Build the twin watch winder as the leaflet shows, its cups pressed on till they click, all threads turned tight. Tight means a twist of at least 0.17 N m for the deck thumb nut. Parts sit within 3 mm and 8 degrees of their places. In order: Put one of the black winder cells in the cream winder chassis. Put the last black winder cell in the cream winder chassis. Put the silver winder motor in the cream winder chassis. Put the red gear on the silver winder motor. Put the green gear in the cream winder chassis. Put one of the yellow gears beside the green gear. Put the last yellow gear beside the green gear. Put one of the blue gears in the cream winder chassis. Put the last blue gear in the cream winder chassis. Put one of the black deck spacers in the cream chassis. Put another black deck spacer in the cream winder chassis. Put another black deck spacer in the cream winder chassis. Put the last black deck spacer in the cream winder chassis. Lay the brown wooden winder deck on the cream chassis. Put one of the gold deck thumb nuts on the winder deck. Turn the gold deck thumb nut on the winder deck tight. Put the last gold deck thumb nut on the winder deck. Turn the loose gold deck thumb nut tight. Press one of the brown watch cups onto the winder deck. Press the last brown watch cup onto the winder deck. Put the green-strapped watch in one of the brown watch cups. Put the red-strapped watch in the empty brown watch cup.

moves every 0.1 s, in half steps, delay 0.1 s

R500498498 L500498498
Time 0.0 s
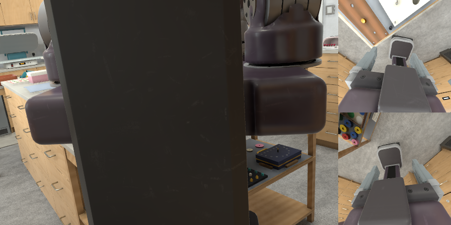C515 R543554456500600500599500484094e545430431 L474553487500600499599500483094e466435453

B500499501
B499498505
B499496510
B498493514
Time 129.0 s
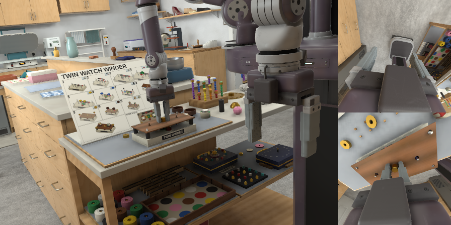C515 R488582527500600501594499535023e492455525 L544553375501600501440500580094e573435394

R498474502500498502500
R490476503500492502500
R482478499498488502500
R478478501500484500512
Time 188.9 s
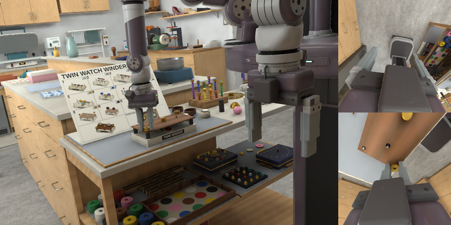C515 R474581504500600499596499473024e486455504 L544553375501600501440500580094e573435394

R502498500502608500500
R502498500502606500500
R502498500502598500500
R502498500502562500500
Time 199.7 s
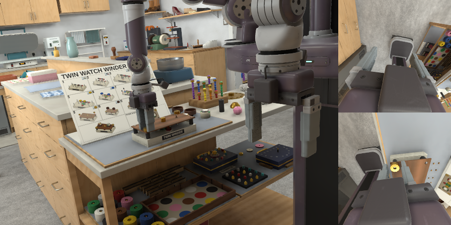C515 R474581504501600500422500563036e486455503 L544553375501600501440500580094e573435394

R502498500498392500500
R502498500498392502500
R502498498500394502500
R502498498500392502500
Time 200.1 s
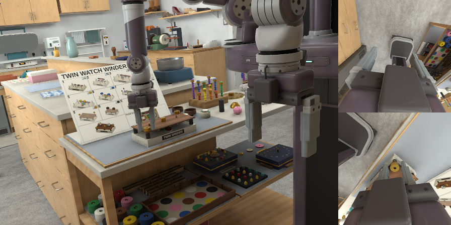C515 R474581504500600500401500485036e486455503 L544553375501600501440500580094e573435394

R502498500500394500500
R502498500498394500500
R502498500498394500500
R502498500498400500500
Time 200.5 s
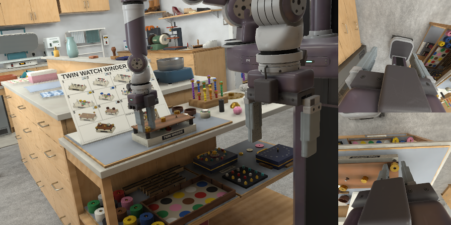C515 R474581504501600500435501424036e486455503 L544553375501600501440500580094e573435394

R502498500498438502500
R502498500500480502500
hold
R502496500500500500500
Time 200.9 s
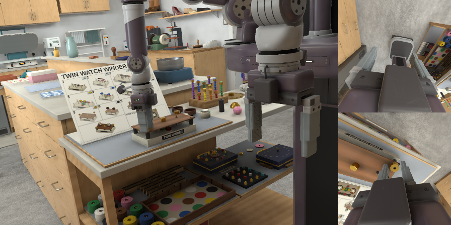C515 R474581504500600500468500405036e486455504 L544553375501600501440500580094e573435394

hold
hold
R502498498500500500486
hold
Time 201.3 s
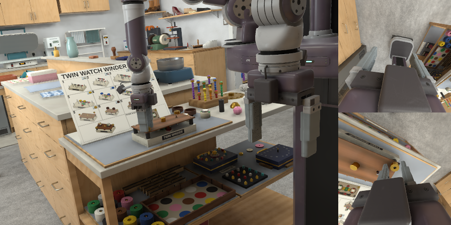C515 R474581504500600500468500405025e486455503 L544553375501600501440500580094e573435394

R504500501
hold
R502500500500508500500
R502500500500546500500
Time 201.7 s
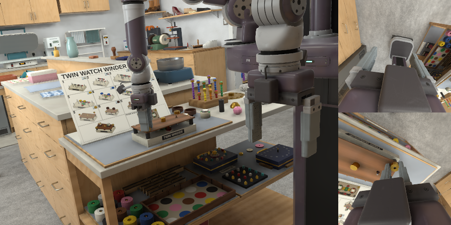C515 R474581504500600500468500405024e486455504 L544553375501600501440500580094e573435394

R502500498500588500500
R502500500500606500500
R502500500500608500500
R502500500500610500500
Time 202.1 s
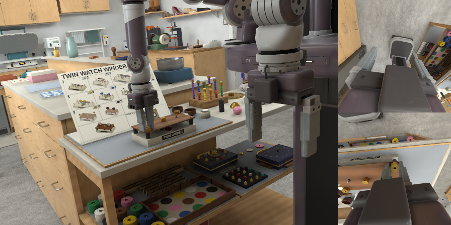C515 R474581504500600499418500443024e486455504 L544553375501600501440500580094e573435394

R502500500500610500500
R502500500500608498500
R502500500502608498500
R502500500502608498500
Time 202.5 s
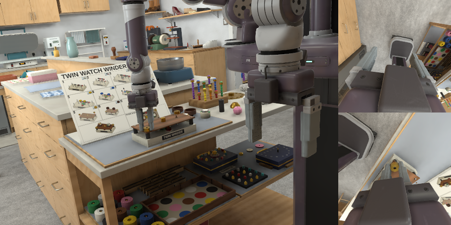C515 R474581504500600499403500523024e486455504 L544553375501600501440500580094e573435394

R502500498502608498500
R502500498500606500500
R502498498500606500500
R502498500500608498500
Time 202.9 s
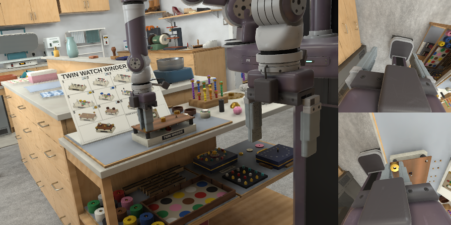C515 R474581504500600499450500586024e486455504 L544553375501600501440500580094e573435394

R504498501500608498500
R502498500502608498500
R502498498500608498500
R502498498500606498500
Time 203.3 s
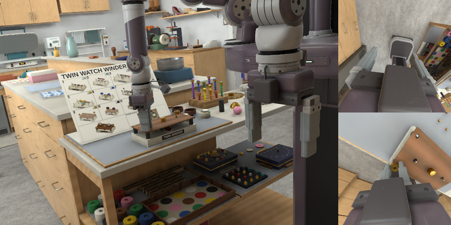C515 R474581504500600499530501595024e486455504 L544553375501600501440500580094e573435394

R502498498502606498500
R502498500502608500500
R502498500502608500500
R502498500500608498500
